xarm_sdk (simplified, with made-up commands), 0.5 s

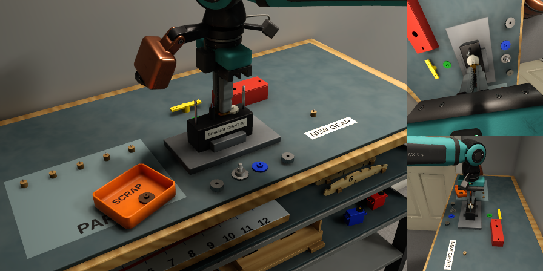R 635 406 101, 0 0 -100, -100 -4 0, 8. Camera 6 755 520, 74 -36 -56, -45 -89 -2
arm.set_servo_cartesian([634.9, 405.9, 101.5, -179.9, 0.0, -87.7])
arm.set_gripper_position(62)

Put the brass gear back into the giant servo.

arm.set_servo_cartesian([634.4, 405.9, 102.4, -179.9, 0.0, -87.2])
arm.set_gripper_position(170)
